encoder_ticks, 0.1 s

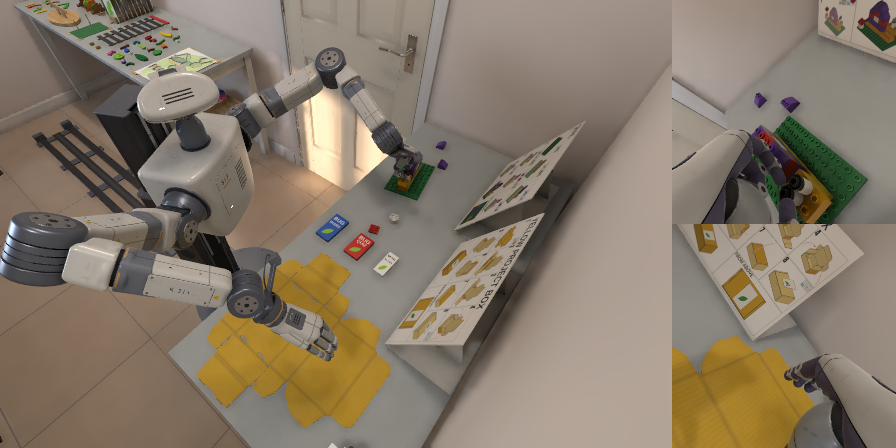R joints 0 137 -13 124 102 -24 38, 463 -377 130, 0 0 -100, 100 0 0, 96, tips 15 -12 123, 21 106 124, 4 106 125, -13 107 122, -28 104 102. L joints 115 37 -119 94 76 -89 113, 610 272 83, -1 -2 -100, -50 -86 2, 7, tips 17 -31 107, 18 -61 108, 7 -45 63, -10 -42 56, -22 -42 51. Torso joints 500. Base. Camera 614 -660 930, -16 61 -78, 97 24 -2
2049,3606,1905,3463,3212,1772,2478,96,15,-12,123,21,106,124,4,106,125,-13,107,122,-28,104,102,3359,2471,690,3118,2912,1030,3338,7,17,-31,107,18,-61,108,7,-45,63,-10,-42,56,-22,-42,51,500,0,0,2048

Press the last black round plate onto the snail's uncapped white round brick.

2049,3606,1905,3463,3211,1772,2478,96,15,-12,123,21,106,124,4,106,125,-13,107,122,-28,104,102,3368,2472,696,3116,2918,1021,3330,14,17,-27,107,17,-67,108,7,-45,69,-10,-39,59,-21,-39,54,500,0,0,2048
